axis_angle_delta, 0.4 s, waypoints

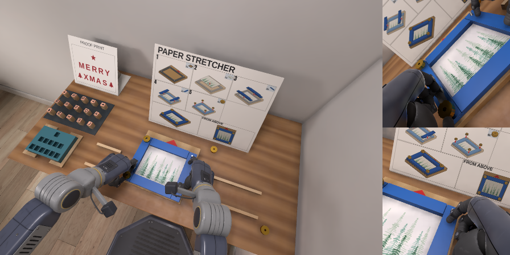R 407 -59 846, 1 43 -90, 100 -3 0, 44, tips 18 7 124, 15 89 124, 6 43 74, -10 40 66, -22 39 59. L 338 129 833, 0 0 -100, -97 25 0, 11, tips 16 -28 107, 18 -64 108, 7 -45 70, -10 -41 62, -22 -40 56. Base. Camera 261 -104 1470, 45 12 -88, 33 -94 4

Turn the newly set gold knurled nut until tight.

right position: -0.4 0.0 -0.8; rotation: -0.22 0.96 0.18 1.3; gripper: 4.5; thumb: -0.2 -0.1 0.0; index: -0.2 -0.1 0.1; middle: 0.0 0.0 0.0; ring: 0.0 0.0 0.0; little: 0.0 0.0 0.0
left position: 0.0 0.0 0.0; rotation: 0.25 0.92 -0.31 0.1; gripper: 0.0; thumb: -0.6 -0.9 -0.2; index: 0.6 0.8 -0.2; middle: 0.0 0.0 -0.1; ring: 0.0 0.0 0.0; little: 0.1 0.0 -0.1
base: 0.0 0.0 0.0
